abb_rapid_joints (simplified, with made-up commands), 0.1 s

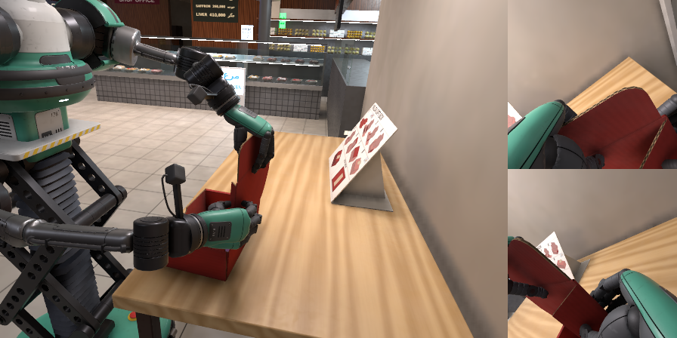R joints 18 16 -4 79 89 -61 8, 530 -97 165, -14 96 -23, 99 13 -8, 20, tips 15 31 122, 21 64 123, 4 68 124, -13 69 122, -27 71 109. L joints 77 18 -81 89 36 -81 73, 555 -29 227, 6 0 -100, -100 -2 -6, 0, tips 14 -34 124, 21 -45 123, 4 -48 123, -13 -50 121, -27 -54 109. Torso joints 333. Base. Camera 663 -644 487, -16 91 -39, 98 19 4
T_ROB_R: MoveAbsJ [17.7,16.1,-4.4,79.3,88.9,-61.1,7.7], v10, fine, tool0;
T_ROB_R: g_MoveTo 20.0;
T_ROB_R: Set_thumb [15.3,31.3,121.8];
T_ROB_R: Set_index [21.1,64.4,123.4];
T_ROB_R: Set_middle [3.9,68.3,124.0];
T_ROB_R: Set_ring [-12.7,68.7,121.6];
T_ROB_R: Set_little [-27.4,70.6,109.3];
T_ROB_L: MoveAbsJ [76.9,17.7,-81.3,89.4,36.3,-80.5,73.0], v10, fine, tool0;
T_ROB_L: g_MoveTo 0.0;
T_ROB_L: Set_thumb [14.1,-33.8,124.0];
T_ROB_L: Set_index [20.8,-45.1,122.9];
T_ROB_L: Set_middle [4.0,-47.7,122.9];
T_ROB_L: Set_ring [-12.5,-50.2,121.4];
T_ROB_L: Set_little [-27.0,-53.5,108.6];
Set_torso [332.6];
Set_base [0.0,0.0,0.0];

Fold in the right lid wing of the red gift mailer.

T_ROB_R: MoveAbsJ [15.8,15.5,-4.6,82.4,85.7,-56.7,11.2], v150, fine, tool0;
T_ROB_R: g_MoveTo 10.6;
T_ROB_R: Set_thumb [16.3,37.3,121.8];
T_ROB_R: Set_index [21.1,59.2,122.6];
T_ROB_R: Set_middle [3.9,64.3,124.0];
T_ROB_R: Set_ring [-12.7,63.7,121.6];
T_ROB_R: Set_little [-27.3,66.5,109.3];
T_ROB_L: MoveAbsJ [76.2,17.7,-81.8,89.0,35.7,-79.8,73.6], v60, fine, tool0;
T_ROB_L: Set_thumb [18.5,-64.3,110.8];
T_ROB_L: Set_index [18.8,-28.1,112.9];
T_ROB_L: Set_middle [4.6,-42.3,119.9];
T_ROB_L: Set_ring [-12.4,-47.3,120.0];
T_ROB_L: Set_little [-25.9,-54.5,108.6];
Set_base [-0.1,0.2,0.0];
